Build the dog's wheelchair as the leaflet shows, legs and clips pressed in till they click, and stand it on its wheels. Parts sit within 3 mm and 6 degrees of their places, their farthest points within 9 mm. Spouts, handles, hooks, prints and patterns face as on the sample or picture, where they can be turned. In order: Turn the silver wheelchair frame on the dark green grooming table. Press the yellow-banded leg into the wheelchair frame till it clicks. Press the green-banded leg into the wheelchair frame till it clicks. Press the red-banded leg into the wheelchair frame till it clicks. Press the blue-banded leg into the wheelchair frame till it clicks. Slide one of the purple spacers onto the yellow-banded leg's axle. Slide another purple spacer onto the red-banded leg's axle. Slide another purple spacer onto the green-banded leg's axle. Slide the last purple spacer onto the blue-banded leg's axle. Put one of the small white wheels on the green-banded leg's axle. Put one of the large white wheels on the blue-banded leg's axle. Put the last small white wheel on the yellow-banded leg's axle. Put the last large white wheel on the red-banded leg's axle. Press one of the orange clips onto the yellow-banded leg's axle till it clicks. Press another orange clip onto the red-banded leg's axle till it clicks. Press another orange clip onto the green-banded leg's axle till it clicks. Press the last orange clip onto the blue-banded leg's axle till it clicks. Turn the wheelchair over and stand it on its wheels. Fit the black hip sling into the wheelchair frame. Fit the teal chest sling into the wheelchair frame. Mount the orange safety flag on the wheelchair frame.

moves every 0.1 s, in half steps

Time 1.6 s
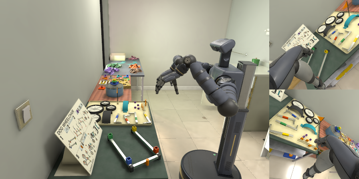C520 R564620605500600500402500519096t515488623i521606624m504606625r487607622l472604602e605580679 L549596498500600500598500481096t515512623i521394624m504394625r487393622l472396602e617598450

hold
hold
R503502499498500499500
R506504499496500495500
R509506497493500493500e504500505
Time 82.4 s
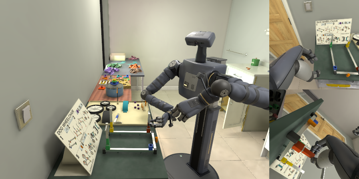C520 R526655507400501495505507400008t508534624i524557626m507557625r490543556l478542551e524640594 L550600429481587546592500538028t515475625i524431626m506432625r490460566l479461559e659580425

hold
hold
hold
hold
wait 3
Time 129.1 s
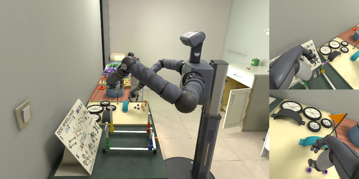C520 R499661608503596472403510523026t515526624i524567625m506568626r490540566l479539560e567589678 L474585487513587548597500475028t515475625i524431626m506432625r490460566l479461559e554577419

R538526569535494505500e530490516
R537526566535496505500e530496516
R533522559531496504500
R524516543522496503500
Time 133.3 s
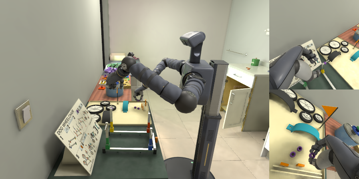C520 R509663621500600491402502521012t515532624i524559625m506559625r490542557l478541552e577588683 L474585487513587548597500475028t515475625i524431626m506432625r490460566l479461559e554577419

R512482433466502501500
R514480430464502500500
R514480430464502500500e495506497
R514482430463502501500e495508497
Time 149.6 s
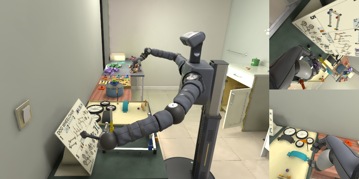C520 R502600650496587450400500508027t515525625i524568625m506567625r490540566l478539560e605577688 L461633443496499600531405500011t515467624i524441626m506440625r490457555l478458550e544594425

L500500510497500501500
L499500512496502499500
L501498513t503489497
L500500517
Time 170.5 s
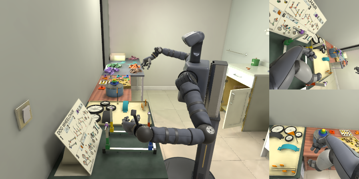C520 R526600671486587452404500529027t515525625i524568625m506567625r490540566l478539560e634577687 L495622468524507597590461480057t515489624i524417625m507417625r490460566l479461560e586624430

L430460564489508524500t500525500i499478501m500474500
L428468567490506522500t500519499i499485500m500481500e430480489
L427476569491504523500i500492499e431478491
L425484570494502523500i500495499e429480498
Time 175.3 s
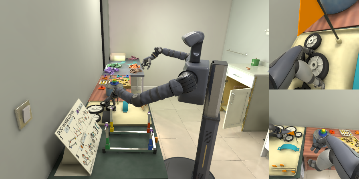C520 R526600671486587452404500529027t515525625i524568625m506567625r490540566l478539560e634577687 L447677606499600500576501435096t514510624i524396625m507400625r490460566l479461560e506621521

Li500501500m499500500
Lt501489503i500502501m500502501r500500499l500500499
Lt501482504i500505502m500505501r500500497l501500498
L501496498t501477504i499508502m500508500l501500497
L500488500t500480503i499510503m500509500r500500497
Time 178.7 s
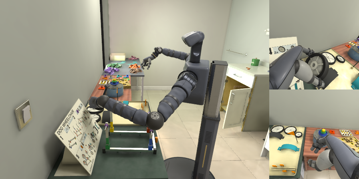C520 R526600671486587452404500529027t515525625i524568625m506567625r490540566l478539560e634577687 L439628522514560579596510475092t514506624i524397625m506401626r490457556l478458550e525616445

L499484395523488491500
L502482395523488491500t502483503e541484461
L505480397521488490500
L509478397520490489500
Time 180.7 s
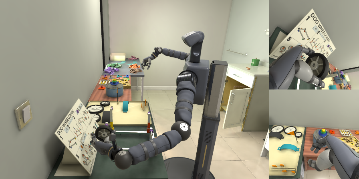C520 R526600671486587452404500529027t515525625i524568625m506567625r490540566l478539560e635577687 L461633441497498600597474502093t514507624i524397625m506401626r490457556l478458550e556621431

L499500516
L499500504
hold
hold
L499500504
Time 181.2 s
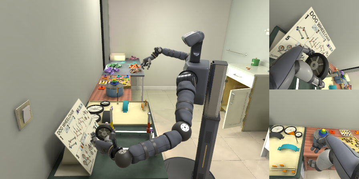C520 R526600671486587452404500529027t515525625i524568625m506567625r490540566l478539560e635577687 L461633443497498600596474502093t514507624i524397625m506401626r490457556l478458550e557622431

L500500510502500501500
L499502512
L499502512503500499500
L500500514
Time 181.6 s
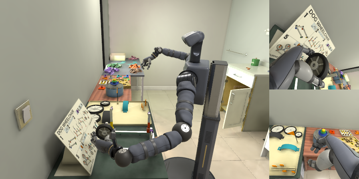C520 R526600671486587452404500529027t515525625i524568625m506567625r490540566l478539560e635577687 L461633445497497600597474502093t514507624i524397625m506401626r490457556l478458550e557623432

L500498517
L501498520
L501500523
L500500524
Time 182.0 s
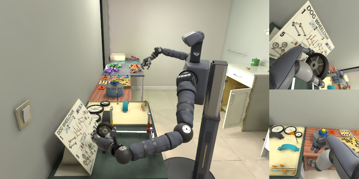C520 R526600671486587452404500529027t515525625i524568625m506567625r490540566l478539560e635577687 L461633449497496600597474502093t514507624i524397625m506401626r490457556l478458550e560624432

L501500527
L500500524
L500500517t500487502i499506501m501507500
L500500510t500496501i500502501m500502500
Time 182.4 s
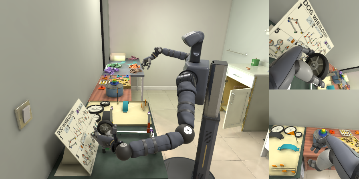C520 R526600671486587452404500529027t515525625i524568625m506567625r490540566l478539560e635577687 L461633454497496600597474502093t514507624i524397625m506401626r490457556l478458550e561626433

Lt500501500i500499500m500499500
Lt500501500i500499500m500497500
Lt500501500m500497500
L500500500m500498500
hold
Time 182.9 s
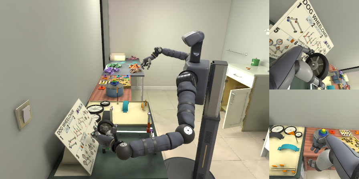C520 R526600671486587452404500529027t515525625i524568625m506567625r490540566l478539560e635577687 L461633455497496600597474502096t515511623i524395625m506398626r490457556l478458550e561626433

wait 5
Li499500500
Le497510505
Le494524515
Lt500499500e490534525
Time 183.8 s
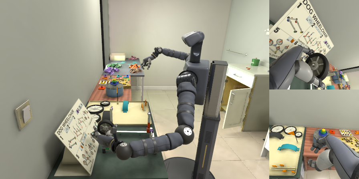C520 R526600671486587452404500529027t515525625i524568625m506567625r490540566l478539560e635577687 L461633455497496600597474502096t515511623i524395625m506398626r490457556l478458550e561629434

Le487538530
Le486536531
Le487524523
hold
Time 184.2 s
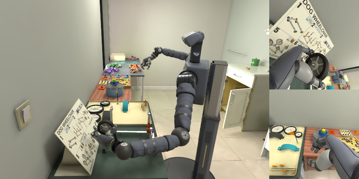C520 R526600671486587452404500529027t515525625i524568625m506567625r490540566l478539560e634577687 L461633455497496600597474502096t515510623i523395625m506398626r490457556l478458550e558636440

Li501500500
hold
hold
hold
hold
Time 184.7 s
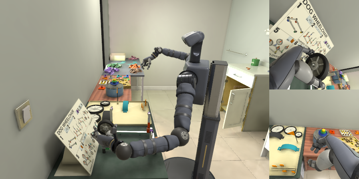C520 R526600671486587452404500529027t515525625i524568625m506567625r490540566l478539560e634577687 L461633455497496600597474502096t515510623i524395625m506398626r490457556l478458550e558636440

hold
hold
hold
hold
Li499500500
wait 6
Li501501500
hold
hold
hold
hold
Li500498499
hold
hold
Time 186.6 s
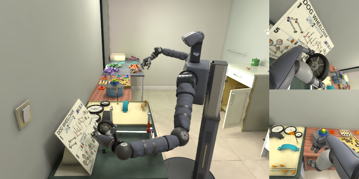C520 R526600671486587452404500529027t515525625i524568625m506567625r490540566l478539560e635577687 L460633455497496600597474502096t515511623i524396625m506398626r490457556l478458550e558636440

L502500497i499498499
L502500487
L501498474i499497499
L500500464
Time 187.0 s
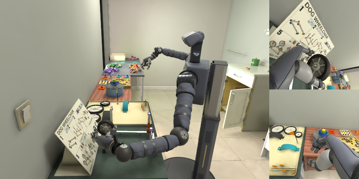C520 R526600671486587452404500529027t515525625i524568625m506567625r490540566l478539560e635577687 L461633451497496600597474502096t515510623i523396625m506398626r490457556l478458550e557635440

L499502466t500501500i501497499m500497500r500501502l500501501
L500500476i501500500r500504504l501502505
L499500487r500501505l500502504
Lr500501503l501502504
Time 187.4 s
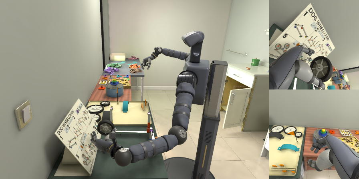C520 R526600671486587452404500529027t515525625i524568625m506567625r490540566l478539560e634577687 L460634446497496600597474502096t515511623i524396625m506395626r490459560l478460554e555632439

Lr500499504l501501504
Ll501500504
Lr500499503
Li499499499m500502500
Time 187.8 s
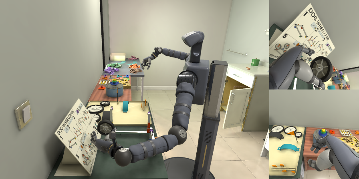C520 R526600671486587452404500529027t515525625i524568625m506567625r490540566l478539560e635577687 L460634446497496600597474502096t515511623i524396625m506395626r490458564l479461559e554632439

Li497498499m499523497r500500501l500500501
Lt501501500i494498499m498545483r500501501
Li493496498m500553460
Lm501537454r500501501
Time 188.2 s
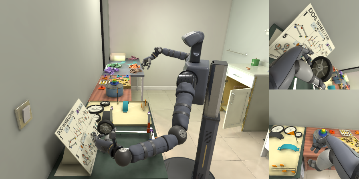C520 R526600671486587452404500529027t515525625i524568625m506567625r490540566l478539560e635577687 L460633446497496600597474502074t515512623i517396625m505449597r490459565l479461559e554632439

Li497498499m502515467
Lr500501501
hold
hold
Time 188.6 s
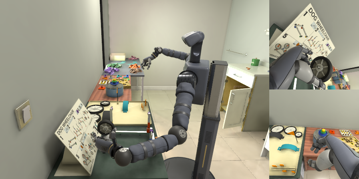C520 R526600671486587452404500529027t515525625i524568625m506567625r490540566l478539560e635577687 L460634446497496600597474502072t516512623i515395624m506456574r490460566l479461559e554632439

L488480499494504501500t500495501i500502500
L474460499488510504500t500486501i500510501
L454438503480514508500t500485500i500512501
L441424513474514509500t500487496i500511500
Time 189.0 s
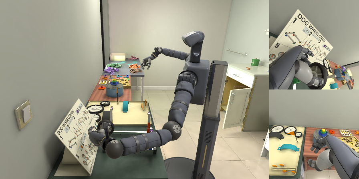C520 R526600671486587452404500529027t515525625i524568625m506567625r490540566l478539560e635577687 L453624447505508600597478497052t516498624i515407625m506456574r490460566l479461559e546624437

L435428531470510509500t500489490i500511490
L436444551469506510500t500488484i500512485
L440464570469502510500t500490486i501511484
L444482585470498509500t500489492i501510491
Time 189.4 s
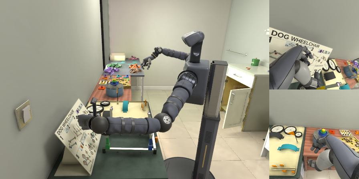C520 R526600671486587452404500529027t515525625i524568625m506567625r490540566l478539560e635577687 L440614459508531595599484497029t516483608i516422609m506456574r490460566l479461559e534614438

L452496595471494507500t500497497i501505496e490500508
L459504603474494506500t501495499e493502507
L467508606476494508500t500501499i500501499
L471510606476494508500t500498499i500504499m500500498r500500498l500500499
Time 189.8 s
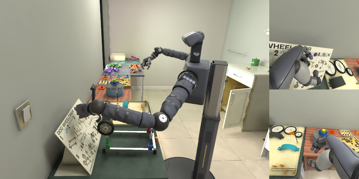C520 R526600671486587452404500529027t515525625i524568625m506567625r490540566l478539560e634577687 L431615480503551586599489503023t516479606i517427607m506456574r490460566l479461559e531613440

L476512607476496508500t500501500i500501500m500501500r499500500l500500501
L482512609476498508500t500498500i500503500m500500499r500500499l500500499
L486512609474500509500t500499501i500500501m500500501r500500501l500500501
L492512608473500508500t500498500i500503500l501500500
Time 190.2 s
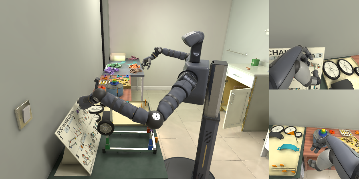C520 R526600671486587452404500529027t515525625i524568625m506567625r490540566l478539560e634577687 L427619504499567574600496506020t516478606i517429607m506456574r490460566l478461559e525614445

L496516606470502509500t501495499i501506499m500500498r500499498l501500498
L498522605467506509500t501500500i500499500m500500501r500500501l501500500
L497534600466506508500t500501500m500500501r500500501l500500501
L493544592465504505500
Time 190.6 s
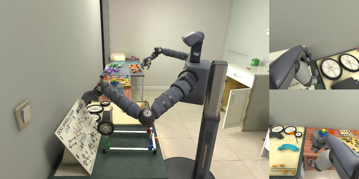C520 R526600671486587452404500529027t515525625i524568625m506567625r490540566l478539560e634577687 L426626526497583555600503502019t517477606i517429607m506457574r490460566l479461559e516616456

L489556584466502504500
L484566576464500502500
L482576570466498501500
L478580565467496499500
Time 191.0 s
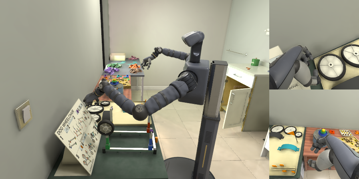C520 R526600671486587452404500529027t515525625i524568625m506567625r490540566l478539560e634577687 L422642542496595532600504501020t517477606i517428607m506456575r490460566l479461560e508618473

L475584561468494497500
L473584557469494496500
L471586553472494495500
L472580549473494496500
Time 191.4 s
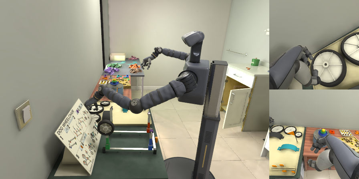C520 R526600671486587452404500529027t515525625i524568625m506567625r490540566l478539560e635577687 L416661553499600509600501505020t517477606i517428607m506456575r490460566l479461560e503619495

L480560537479496498500
L490538522487496498500
L494520508
hold
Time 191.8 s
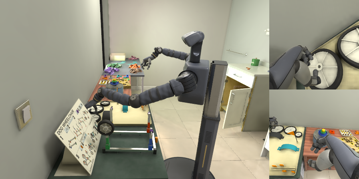C520 R526600671486587452404500529027t515525625i524568625m506567625r490540566l478539560e635577687 L413668557500600500600500507020t517477606i517428607m506456575r490460566l479461560e502617509

L499500497500500500500
hold
L500502500
L500512500
L500522500
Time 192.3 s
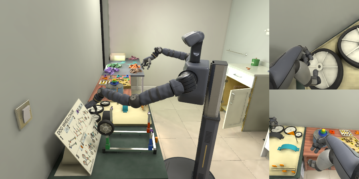C520 R526600671486587452404500529027t515525625i524568625m506567625r490540566l478539560e635577687 L413669557500600500600500507020t517477606i517428607m506456575r490460566l479461560e502617510

L500528500
L500530500
L500528500
L501524498
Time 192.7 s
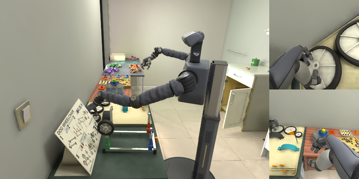C520 R526600671486587452404500529027t515525625i524568625m506567625r490540566l478539560e635577687 L413675557500600500600500507020t517477606i517428607m506456575r490460566l479461560e503618512

L501520498
L500516500t500496500i500504500
Lt501495500
Li501504501
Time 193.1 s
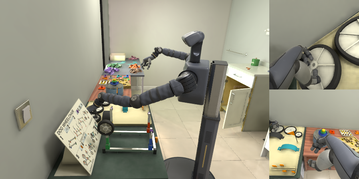C520 R526600671486587452404500529027t515525625i524568625m506567625r490540566l478539560e635577687 L413678557500600500600500507016t517475606i517431607m506456575r490460566l479461560e503619513

Lt500502500i500504501
Li501504501
Li500504500
Li501505500
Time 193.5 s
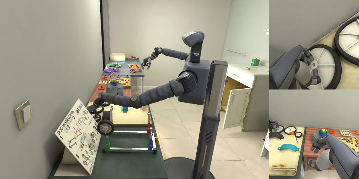C520 R526600671486587452404500529027t515525625i524568625m506567625r490540566l478539560e635577687 L413678557500600500600500507015t517476606i518436607m506456575r490460566l479461560e503619513

hold
Li500504501
L501496498t500496499i500502499m500500499r500500499l500500499
L501488498t501491497i501505497m500500497r500500497l500500497
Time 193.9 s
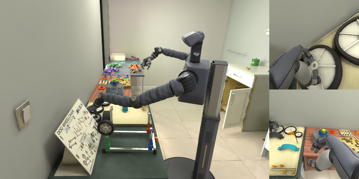C520 R526600671486587452404500529027t515525625i524568625m506567625r490540566l478539560e635577687 L413678557500600500600500507014t517477606i518439608m506456574r490460566l479461560e503619513

L498474499t501487496i502509494l501500497
L499460502t501490496m500500497r500500497
L500454500t501489496i502513494m500500497r500500497l501499498
L500456500m500500497r500500497l500500498e491484484
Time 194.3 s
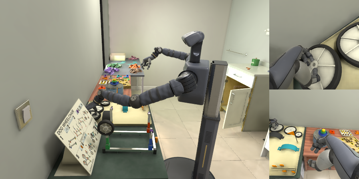C520 R526600671486587452404500529027t515525625i524568625m506567625r490540566l478539560e635577687 L413671557500600500600500507011t517473607i518437608m506456570r490460562l479460556e502618510

L500468500m500500497r500500497l500500498
L500480500i503514493m500500497r500500497l500500498
hold
L501496498m500500497r500499497l500499498
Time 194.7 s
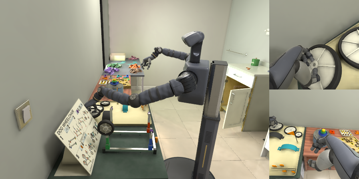C520 R526600671486587452404500529027t515525625i524568625m506567625r490540566l478539560e634577687 L413666557500600500600500507011t517473607i519437608m506456567r490460559l479460554e501616509

hold
Lm500500497l500499498
L500494500
L500468500i501513493m500499498r499499499l500499499
